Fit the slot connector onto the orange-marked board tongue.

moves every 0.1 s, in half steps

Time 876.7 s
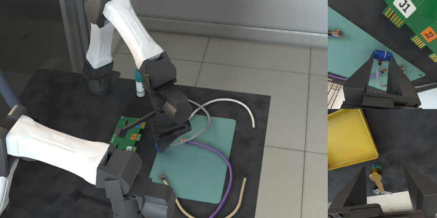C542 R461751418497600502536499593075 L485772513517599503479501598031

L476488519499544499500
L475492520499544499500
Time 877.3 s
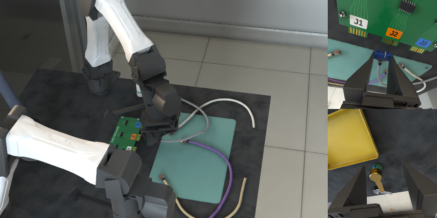C542 R461751418497600502536499593075 L479770518517598496516501599031

L484498504497516500500
L489498503
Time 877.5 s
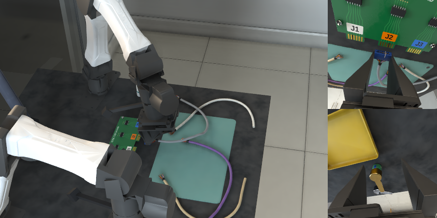C542 R461751418497600502536499593075 L477770519517598495521502598031

L490498502
hold
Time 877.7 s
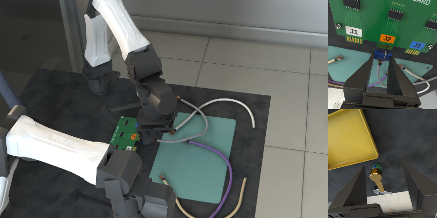C542 R461751418497600502536499593075 L477770519517598495522502598031

hold
hold
